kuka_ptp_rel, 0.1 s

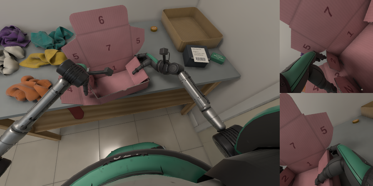R joints 13 23 -14 98 63 -38 32, 549 -84 840, 14 89 -44, 99 -16 -3, 96, tips 19 -11 122, 20 105 124, 4 106 125, -12 107 122, -28 104 102. L joints 31 35 -44 121 1 -97 49, 474 165 848, 4 24 -97, -99 -12 -7, 96, tips 15 12 123, 21 -102 125, 4 -106 126, -13 -107 121, -28 -105 102. Torso joints 249. Base. Camera 120 -15 1285, 49 -12 -86, -20 -98 2

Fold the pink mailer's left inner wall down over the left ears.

L: PTP_REL {A1 -0.44, A2 -1.04, A3 0.32, A4 -0.77, A5 0.32, A6 1.63, A7 1.00}
